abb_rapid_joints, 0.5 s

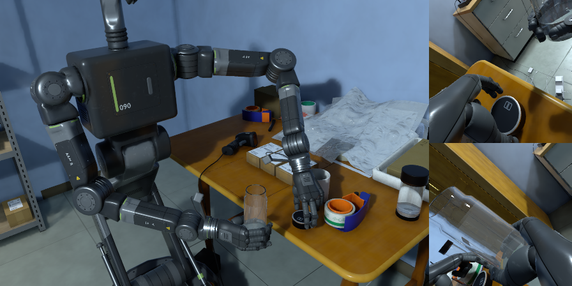R joints 15 -2 -45 67 17 10 81, 468 167 74, 20 98 -4, 98 -20 0, 22, tips 15 24 122, 20 66 123, 4 56 123, -12 60 120, -27 85 110. L joints 81 60 -121 93 52 -17 38, 474 319 30, 0 1 -100, -91 42 1, 79, tips 15 1 125, 23 -94 125, 6 -94 125, -10 -40 65, -21 -39 59. Torso joints 342. Camera 1086 -403 725, -75 51 -42, 58 81 -7
T_ROB_R: MoveAbsJ [15.0,-1.7,-45.2,66.5,17.0,10.2,81.1], vmax, fine, tool0;
T_ROB_R: g_MoveTo 22.0;
T_ROB_R: Set_thumb [15.1,24.0,122.3];
T_ROB_R: Set_index [19.9,65.8,122.6];
T_ROB_R: Set_middle [4.2,56.2,123.2];
T_ROB_R: Set_ring [-12.3,60.1,119.6];
T_ROB_R: Set_little [-27.3,85.2,109.7];
T_ROB_L: MoveAbsJ [80.7,59.7,-121.3,92.6,51.8,-16.8,38.3], vmax, fine, tool0;
T_ROB_L: g_MoveTo 79.3;
T_ROB_L: Set_thumb [15.1,0.7,124.5];
T_ROB_L: Set_index [23.4,-93.5,125.4];
T_ROB_L: Set_middle [6.3,-93.7,125.5];
T_ROB_L: Set_ring [-9.8,-40.3,64.9];
T_ROB_L: Set_little [-21.2,-39.0,58.7];
Set_torso [342.3];

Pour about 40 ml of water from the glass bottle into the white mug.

T_ROB_R: MoveAbsJ [15.0,-1.7,-45.1,66.4,17.0,10.1,81.0], vmax, fine, tool0;
T_ROB_R: g_MoveTo 7.3;
T_ROB_R: Set_thumb [17.8,53.7,113.3];
T_ROB_R: Set_index [19.9,55.7,120.4];
T_ROB_R: Set_middle [4.1,50.3,121.2];
T_ROB_R: Set_ring [-11.1,55.3,117.4];
T_ROB_R: Set_little [-27.2,85.3,109.6];
T_ROB_L: MoveAbsJ [86.5,63.5,-119.8,93.4,89.7,-16.9,8.5], vmax, fine, tool0;
T_ROB_L: Set_thumb [14.8,1.2,124.5];
T_ROB_L: Set_index [23.3,-94.3,125.4];
T_ROB_L: Set_middle [6.3,-94.5,125.5];
T_ROB_L: Set_ring [-9.8,-40.4,65.8];
T_ROB_L: Set_little [-21.1,-39.0,59.3];
Set_torso [343.4];
